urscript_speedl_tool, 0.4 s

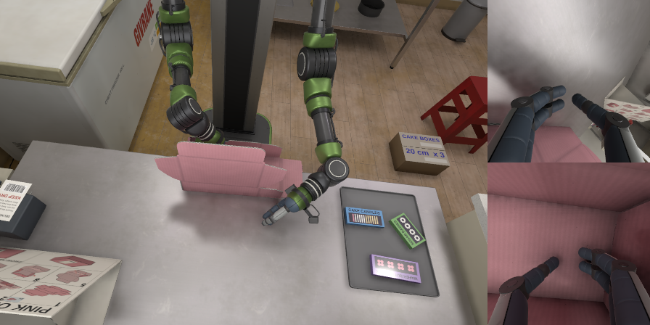R -49 822 476, -2 98 -21, -99 -6 -15, 28, tips 0 -23 145, 12 23 147, -12 22 147. L 137 800 287, -64 72 -28, -45 -64 -62, 9, tips 0 14 145, 12 -13 147, -12 -13 147. Base. Camera 1624, 7 85 52, 100 -8 0

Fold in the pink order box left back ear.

speedl(in_tool([-0.001, 0.000, -0.001, 0.00, 0.00, 0.00]), a=5) # right
rq_move(178) # right
set_thumb([0.000, -0.005, 0.002]) # right
set_index([0.000, 0.000, 0.000]) # right
set_middle([0.000, 0.000, 0.000]) # right
speedl(in_tool([-0.058, -0.111, -0.074, -0.01, 0.03, -0.03]), a=5) # left
rq_move(235) # left
set_thumb([0.000, 0.000, 0.000]) # left
set_index([0.000, 0.000, 0.000]) # left
set_middle([0.000, 0.000, 0.000]) # left
set_base([0.000, 0.000, 0.000])
